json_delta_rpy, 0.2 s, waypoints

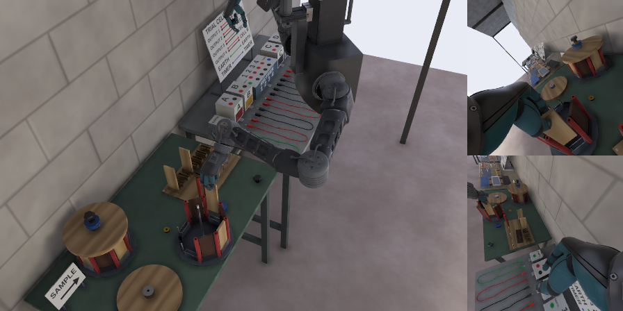R 252 -320 496, -38 28 -88, 92 6 -38, 13, tips 15 27 125, 15 66 126, 6 43 74, -10 40 66. L 558 311 229, 9 15 -98, -73 -66 -17, 4, tips 16 -40 122, 22 -59 124, 3 -58 123, -10 -40 66. Base. Camera 669 1364 1434, -14 -69 -71, -97 25 -6

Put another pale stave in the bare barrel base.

{"right": {"position": {"x": -0.1, "y": 0.0, "z": -0.1}, "thumb": {"thumb_x": -0.1, "thumb_y": -0.4, "thumb_z": -0.1}, "index": {"index_x": -0.1, "index_y": -0.3, "index_z": 0.0}, "middle": {"middle_x": -0.1, "middle_y": 0.2, "middle_z": -0.6}, "ring": {"ring_x": 0.0, "ring_y": 0.1, "ring_z": -0.4}}, "left": {"position": {"x": -2.9, "y": -6.4, "z": -32.4}, "rotation": {"roll": 2.7, "pitch": -1.1, "yaw": -0.3}, "grip": 0.00, "thumb": {"thumb_x": 0.7, "thumb_y": -10.2, "thumb_z": -3.9}, "index": {"index_x": -0.4, "index_y": 5.1, "index_z": -1.7}, "middle": {"middle_x": 0.4, "middle_y": 4.1, "middle_z": -1.5}, "ring": {"ring_x": 0.2, "ring_y": 0.1, "ring_z": -0.1}}}
